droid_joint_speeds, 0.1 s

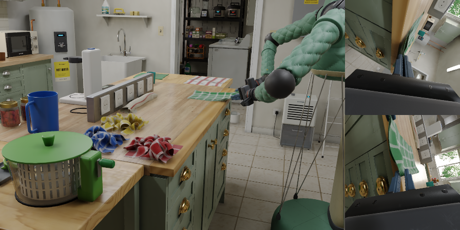R joints 65 51 -121 129 -43 -57 29, 561 -90 941, 80 52 -30, 35 0 93, 13. L joints 43 54 -94 129 -39 -46 13, 564 77 941, 79 -54 -30, 35 -1 94, 3. Torso joints 858. Base. Camera 304 2047 1400, 29 -91 -28, -95 -31 2

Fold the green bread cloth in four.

[0.22, 0.10, 0.02, 0.21, 0.67, 0.25, -0.05, 0.93, 0.28, 0.07, -0.07, 0.20, 0.86, 0.01, -0.24, 1.00, 0.001, 0.000, 0.000, 0.00]
